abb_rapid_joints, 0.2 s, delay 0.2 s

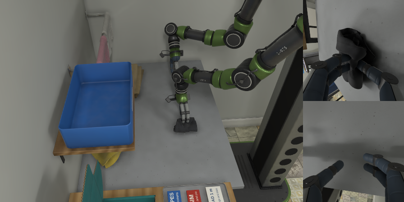R joints 29 6 83 44 -115 66, 438 -317 97, -2 17 -98, 9 -98 -17, 39, tips 0 -29 145, 12 28 146, -12 28 146. L joints -44 22 49 -5 -75 141, 422 -2 29, -7 72 -69, 7 -68 -73, 6, tips 0 11 143, 12 -12 146, -12 -11 146. Torso joints 717. Base. Camera 599 876 1001, -1 -73 -68, -100 4 -3
T_ROB_R: MoveAbsJ [29.0,5.9,83.0,44.3,-114.6,65.7], vmax, fine, tool0;
T_ROB_R: g_MoveTo 39.4;
T_ROB_R: Set_thumb [0.0,-28.8,145.3];
T_ROB_R: Set_index [11.5,27.7,146.5];
T_ROB_R: Set_middle [-11.5,27.6,146.5];
T_ROB_L: MoveAbsJ [-43.6,21.8,48.7,-4.6,-75.2,140.8], vmax, fine, tool0;
T_ROB_L: g_MoveTo 6.1;
T_ROB_L: Set_thumb [0.0,11.5,143.0];
T_ROB_L: Set_index [11.5,-12.3,145.7];
T_ROB_L: Set_middle [-11.5,-11.2,145.6];
Set_torso [716.7];
Set_base [0.0,0.0,0.0];

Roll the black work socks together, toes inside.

T_ROB_R: MoveAbsJ [29.0,6.0,82.9,44.2,-114.6,65.6], vmax, fine, tool0;
T_ROB_R: Set_thumb [0.0,-28.9,145.2];
T_ROB_R: Set_index [11.5,27.8,146.4];
T_ROB_R: Set_middle [-11.5,27.7,146.4];
T_ROB_L: MoveAbsJ [-39.6,12.6,66.6,5.6,-73.6,133.4], vmax, fine, tool0;
T_ROB_L: g_MoveTo 20.3;
T_ROB_L: Set_thumb [0.0,20.6,146.0];
T_ROB_L: Set_index [11.5,-19.2,147.0];
T_ROB_L: Set_middle [-11.5,-18.8,146.9];
